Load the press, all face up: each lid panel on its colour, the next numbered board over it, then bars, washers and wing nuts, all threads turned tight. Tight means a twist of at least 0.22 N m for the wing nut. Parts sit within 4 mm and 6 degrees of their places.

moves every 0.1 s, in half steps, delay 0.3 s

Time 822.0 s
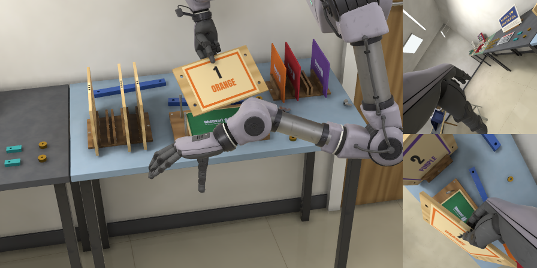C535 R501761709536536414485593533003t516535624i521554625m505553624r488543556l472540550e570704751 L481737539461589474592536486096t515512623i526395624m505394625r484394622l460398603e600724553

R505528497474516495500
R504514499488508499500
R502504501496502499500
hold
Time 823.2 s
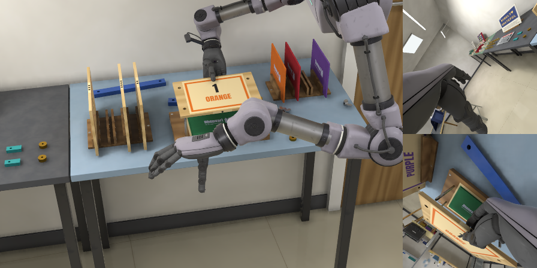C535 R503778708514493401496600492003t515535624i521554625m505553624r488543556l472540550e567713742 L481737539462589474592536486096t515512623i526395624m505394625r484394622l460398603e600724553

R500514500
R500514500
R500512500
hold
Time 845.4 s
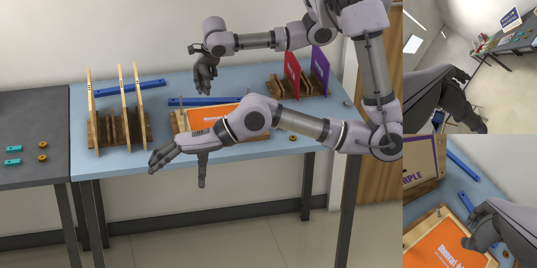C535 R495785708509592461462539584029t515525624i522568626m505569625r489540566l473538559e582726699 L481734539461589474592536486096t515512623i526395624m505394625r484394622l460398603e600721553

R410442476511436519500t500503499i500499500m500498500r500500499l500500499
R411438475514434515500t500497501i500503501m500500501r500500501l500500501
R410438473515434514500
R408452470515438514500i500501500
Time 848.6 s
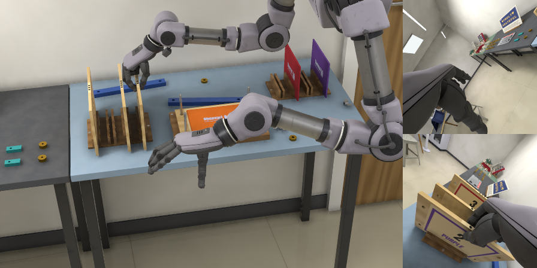C535 R443771694500600500401500484003t514537624i521555625m505555626r489540564l473538558e547725692 L481734539462589474592536486096t515512623i526395624m505394625r484394622l460398603e600721553

R500468500
R500482500r500501497l500501498
hold
hold
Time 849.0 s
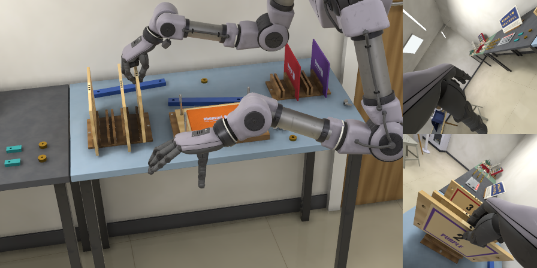C535 R443763694500600500401500484003t514537624i521555625m505555626r489540560l473538555e546725693 L481734539461589474592536486096t515512623i526395624m505394625r484394622l460398603e600721553

Rr500501498l500501498
R500496500
R511482503499504498500
R523464508501512497500
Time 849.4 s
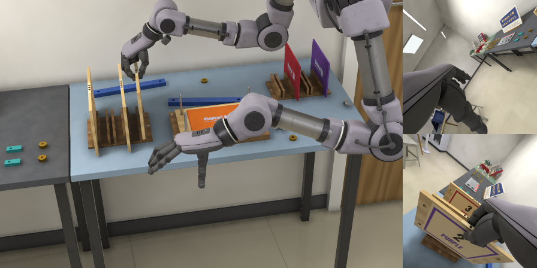C535 R443761694500600500401500484003t515537624i521555625m505555626r488541557l473539553e546725693 L481734539461589474592536486096t515512623i526395624m505394625r484394622l460398603e600721553

R541444518501520495500
R556428525499528491500
R566424538499536482500
R569434550498540476500
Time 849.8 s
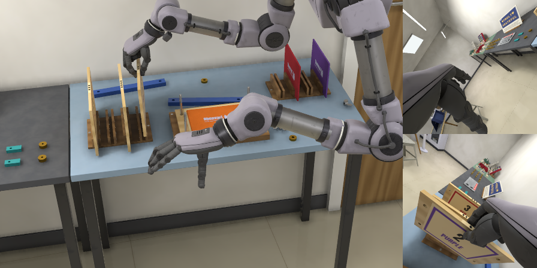C535 R445758694501600500401501486003t515537624i521555625m505555626r488542556l472539552e547726693 L481734539461589474592536486096t515512623i526395624m505394625r484394622l460398603e600721553

R569456564496544470500
R569480571493546465500
R565502568487548461500
R557520557483548463500
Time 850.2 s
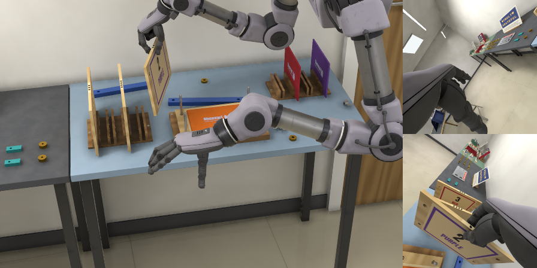C535 R459742702511599497402512513003t515537624i521555625m505555626r488542556l472539551e551726697 L481734539461589474592536486096t515512623i526395624m505394625r484394622l460398603e600721553

R549532545479548464500
R540534532475546466500
R530534520473544465500
R525534507468544465500
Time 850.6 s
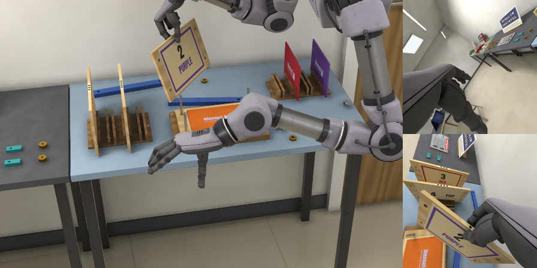C535 R475742715533592480419539544003t515537624i521555625m505555625r488542556l472539551e553721719 L481734540461589474592536486096t515512623i526395624m505394625r484394622l460398603e600721552

R519534496465540467500
R519538489461536469500
R523546484458532471500
R528554481452530473500
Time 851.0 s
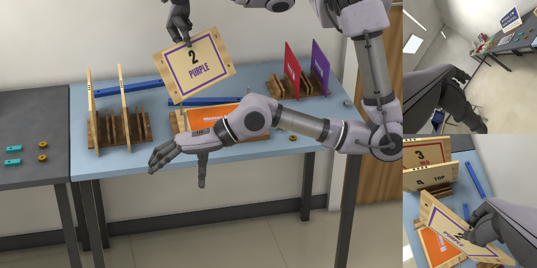C535 R482749718543574449450567555003t515537625i521555625m505554625r488542556l472539551e555713735 L481734539461589474592536486096t515512623i526395624m505394625r484394622l460398603e600721553

R536562479449530476500
R545566481448530479500
R554566485449528484500
R555562487454528488500
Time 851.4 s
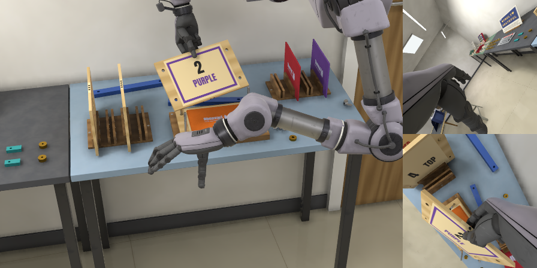C535 R488758714540543419481590538003t515537625i521555625m505554625r488542556l472539551e557709742 L481734539462589474592536486096t515512623i526395624m505394625r484394622l460398603e600721553

R545548490464524491500
R534532494474516495500
R517516497487508498500
hold
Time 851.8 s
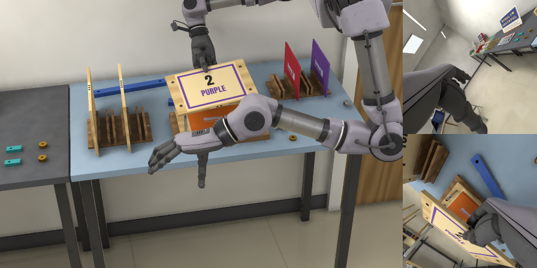C535 R498770710524505403499600504003t515537625i521555625m505554625r488542556l472539551e562709742 L481734539462589474592536486096t515512623i526395624m505394625r484394622l460398603e600721553

hold
hold
R502506499499498505500
R503514498497498511500
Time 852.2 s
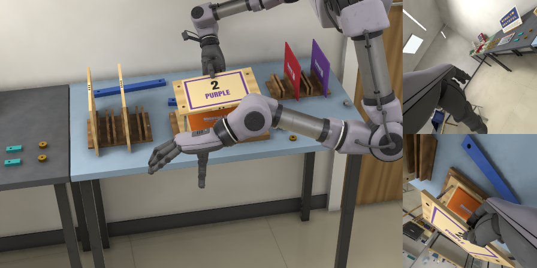C535 R502774709516493402501600493003t515537625i521555625m505554625r488542556l472539551e564710741 L481734539462589474592536486096t515512623i526395624m505394625r484394622l460398603e600721553

R503518498498500513500
R502518499499500510500
R502518499
R499514498
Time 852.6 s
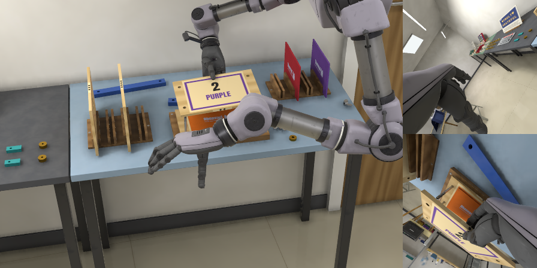C535 R502776708517493402497600492003t515537625i521555625m505554625r488542556l472539551e564711740 L481734539461589474592536486096t515512623i526395624m505394625r484394622l460398603e600721553

R499514498
R500514500
R500514500
R500512500
